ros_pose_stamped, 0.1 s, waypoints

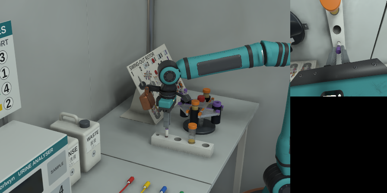R 492 306 944, 0 0 -100, -26 97 0, 15. Camera -252 1646 1730, 49 -77 -40, -84 -54 1
pose: {position: {x: 0.4922, y: 0.3061, z: 0.9441}, orientation: {x: 0.129, y: -0.992, z: -0.002, w: 0.002}}
gripper: {position: 0.0146}

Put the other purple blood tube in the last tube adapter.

pose: {position: {x: 0.4924, y: 0.3057, z: 0.9688}, orientation: {x: 0.130, y: -0.992, z: -0.001, w: 0.000}}
gripper: {position: 0.0087}
